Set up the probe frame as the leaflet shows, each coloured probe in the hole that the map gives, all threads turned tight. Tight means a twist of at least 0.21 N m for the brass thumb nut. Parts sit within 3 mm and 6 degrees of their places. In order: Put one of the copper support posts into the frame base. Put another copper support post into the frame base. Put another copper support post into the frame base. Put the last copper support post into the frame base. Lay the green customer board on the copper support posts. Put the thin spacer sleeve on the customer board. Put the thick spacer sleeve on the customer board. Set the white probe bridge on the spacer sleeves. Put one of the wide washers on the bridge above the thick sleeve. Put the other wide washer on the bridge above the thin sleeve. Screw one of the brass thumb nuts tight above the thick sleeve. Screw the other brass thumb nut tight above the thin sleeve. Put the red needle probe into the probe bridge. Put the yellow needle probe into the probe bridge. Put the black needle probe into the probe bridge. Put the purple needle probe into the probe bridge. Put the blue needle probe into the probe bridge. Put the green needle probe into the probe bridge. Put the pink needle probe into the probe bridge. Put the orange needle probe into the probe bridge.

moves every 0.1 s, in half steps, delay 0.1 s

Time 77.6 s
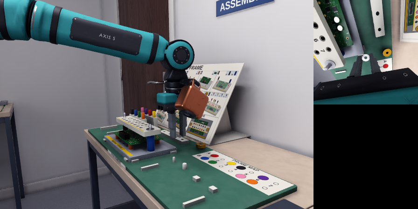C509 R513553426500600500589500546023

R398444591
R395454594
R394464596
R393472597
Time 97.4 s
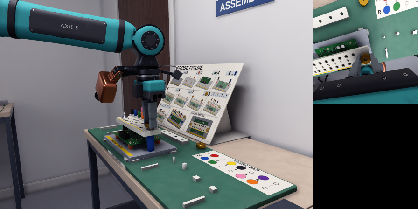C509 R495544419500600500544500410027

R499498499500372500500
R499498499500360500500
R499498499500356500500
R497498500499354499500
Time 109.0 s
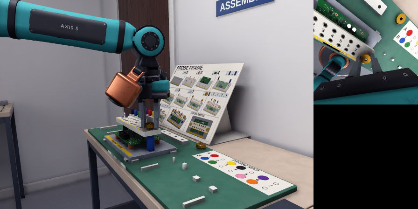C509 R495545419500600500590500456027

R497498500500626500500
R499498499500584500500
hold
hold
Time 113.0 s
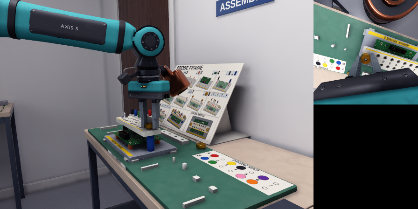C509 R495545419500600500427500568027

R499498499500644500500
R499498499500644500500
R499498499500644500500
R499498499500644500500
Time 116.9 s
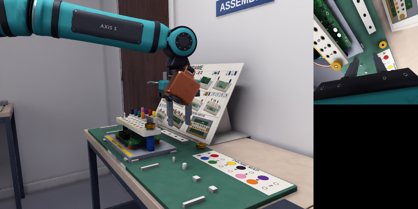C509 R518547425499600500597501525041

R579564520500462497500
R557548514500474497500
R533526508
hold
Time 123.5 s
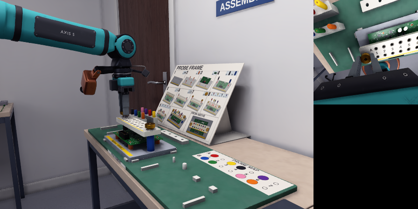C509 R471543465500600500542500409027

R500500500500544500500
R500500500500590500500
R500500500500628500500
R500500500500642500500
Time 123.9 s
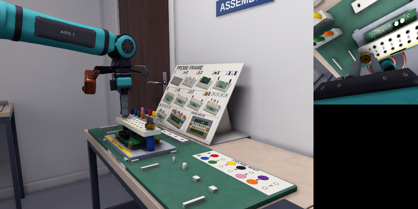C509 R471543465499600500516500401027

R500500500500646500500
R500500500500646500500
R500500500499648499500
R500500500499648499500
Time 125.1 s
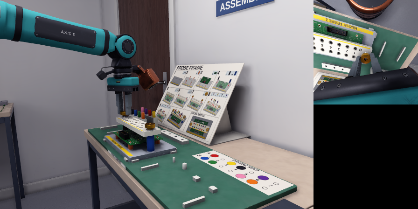C509 R471543465499600500423500564027

R500500500500648500500
R500500500499646499500
R500500500499646499500
R499500499500648500500
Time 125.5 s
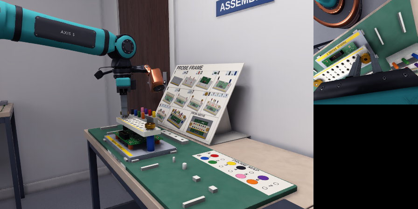C509 R471544465500600500504500600027

R499500499500648500500
R499500499500648500500
R499500499500648500500
R499500499500648500500
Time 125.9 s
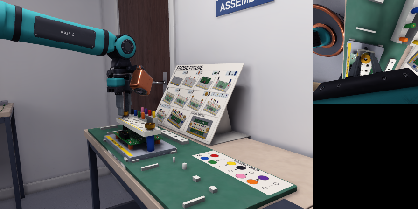C509 R471544465500600500576500565027

R499500499500648500500
R500500500500648500500
R499500501500648500500
R499500501500648500500
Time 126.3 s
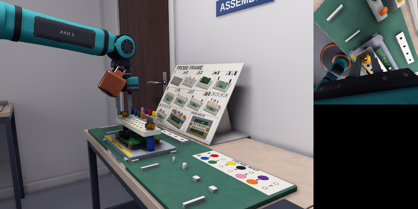C509 R471544465500600500600500500027

R499500501500626500500
R499500499500584500500
hold
hold
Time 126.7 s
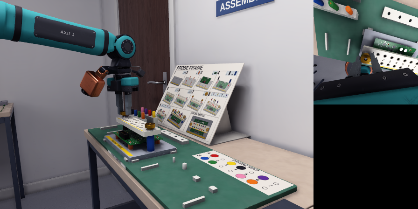C509 R471544465500600500579500439027

hold
hold
R499500501500456500511
R499498501500410500500
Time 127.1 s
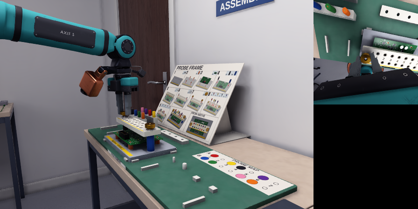C509 R471544465500600500579500438027

R499498501500374500500
R499498499500360500500
R499498499500356500500
R499498499500354500500
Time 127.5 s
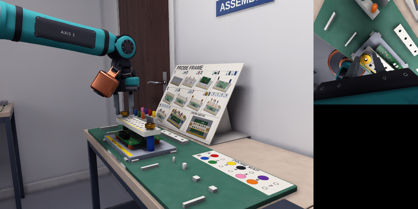C509 R471544465500600500600500509038

R499498499500354500500
R499498499500354500500
R499498499500354500500
R499498499501354499500
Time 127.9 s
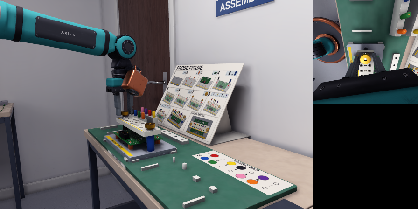C509 R471544465499600500569500572038

R499498499501354499500
R497498497501354499500
R499498499500356500500
R499498499500356500500
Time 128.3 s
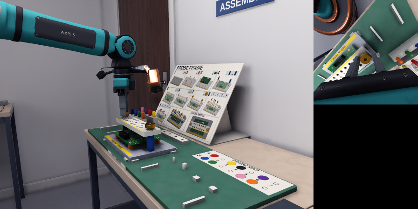C509 R471544465500600500485500599038

R499498499500354500500
R499498499501354499500
R499496499501354499500
R499496499500354500500
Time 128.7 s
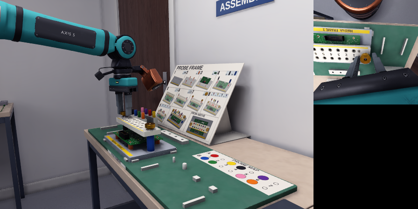C509 R471544465500600500418500557038

R499498499500354500500
R499498499500354500500
R499498499501354501500
R499498499500354500500
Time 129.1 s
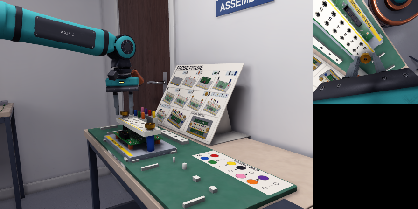C509 R471544465500600500401500490038

R499498499499356501500
R499498499500356500500
R499498499499354501500
R499498499500354500500
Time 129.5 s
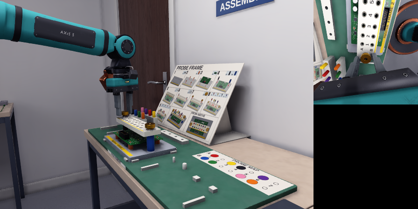C509 R471544465500600500447500415038

R499498499500356500500
R499498499500386500500
R499498499499432501462
R499498499499502501500
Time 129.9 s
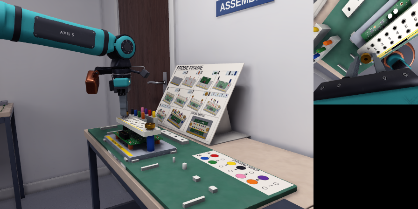C509 R471544465500600500508500400038

R500498500500568500500
R500498500500614500500
R500498500500636500500
R500498500500646500500
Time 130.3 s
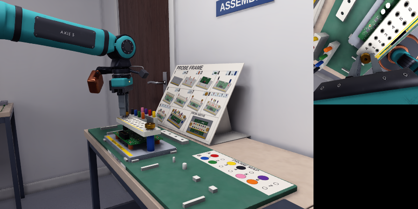C509 R471544465500600500475500403027

R500498500500648500500
R500498500500648500500
R500498500500648500500
R499498499500648500500
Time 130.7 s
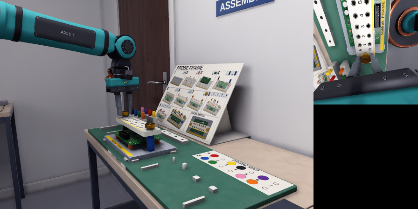C509 R471544465500600500408500460027

R499498499500648500500
R499498499500648500500
R499498499500648500500
R499498499500646500500
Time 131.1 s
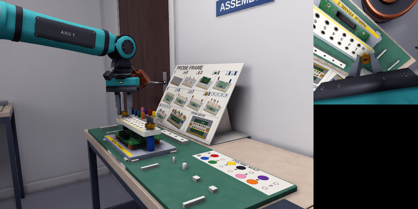C509 R471544465500600500405500530027

R499498499500646500500
R499498499500646500500
R499498499500646500500
R497498500500646500500
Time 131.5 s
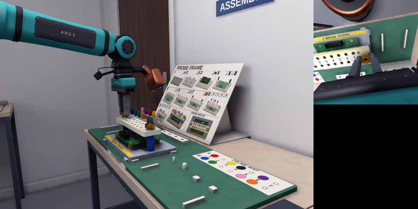C509 R471544465500600500466500594027

R497498500500646500500
R497498500500646500500
R497498500500646500500
R497498500500646500500
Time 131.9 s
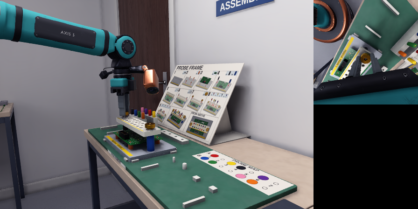C509 R471544465500600500535500593027

R497498500500646500500
R499498501500646500500
R499498501500646500500
R499498501500646500500
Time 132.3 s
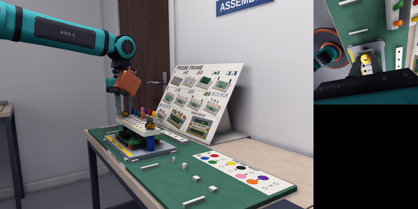C509 R471544465500600500596500529027

R499498501500644500500
R499498501500644500500
R499498501500624500500
R499498501500584500500
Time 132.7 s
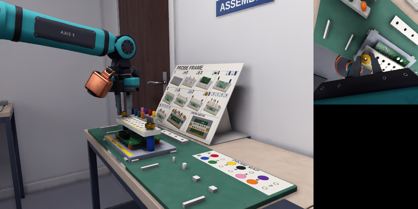C509 R471544465500600500592500460027

hold
hold
hold
hold
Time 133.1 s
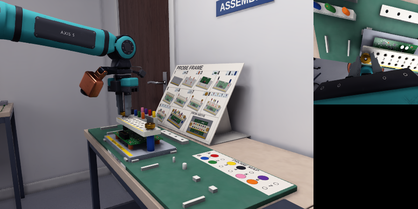C509 R471544465500600500578500437027

R499498501500454500511
R499498501500408500500
R499498499500372500500
R499498499500360500500
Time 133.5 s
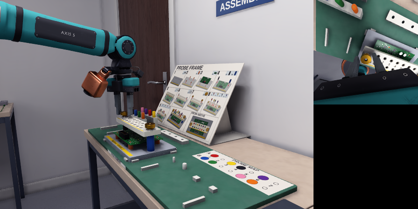C509 R471544465500600500595500470038

R499498499500356500500
R499498499501354499500
R499498499501354499500
R499498499501354499500
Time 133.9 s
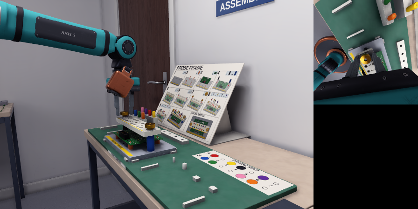C509 R471544465499600500588500548038

R499498499499354499500
R499498499499354499500
R499498499500354500500
R499498499501354499500
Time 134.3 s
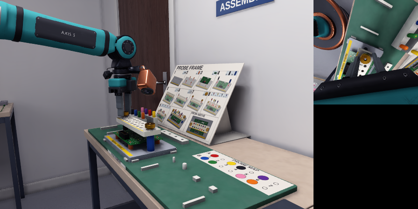C509 R471544465500600499535501594038

R499498499501354499500
R499498499501356499500
R499498499500356500500
R499498499500354500500
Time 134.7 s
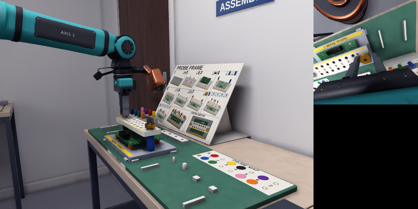C509 R471544465500600500456500590038

R499498499500354500500
R499496499500354500500
R499496499500354500500
R499498499501354501500
